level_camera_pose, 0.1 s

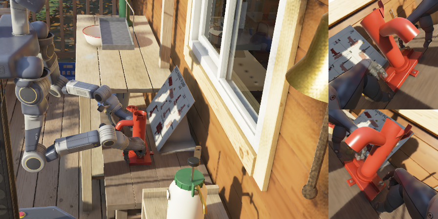R -56 1081 1606, 14 96 22, 80 -24 56, 46, tips 15 6 124, 17 90 126, 6 44 74, -10 40 66, -21 40 60. L -87 1083 1780, 20 96 -17, -93 24 26, 44, tips 15 -6 125, 13 -86 126, 7 -43 74, -10 -40 66, -21 -39 59. Base. Camera 1132, 3 47 88, 100 -6 0
R486770651514596522580476556046t500500500i500500500m500500500r500500500l500500500 L478771695520596483407524526044t500500500i500500500m500500500r500500500l500500500 B500500500

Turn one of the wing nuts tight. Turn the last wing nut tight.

R484771647514596522580476555047i498501499r500500499 L475771691521596483407525526047i502495499
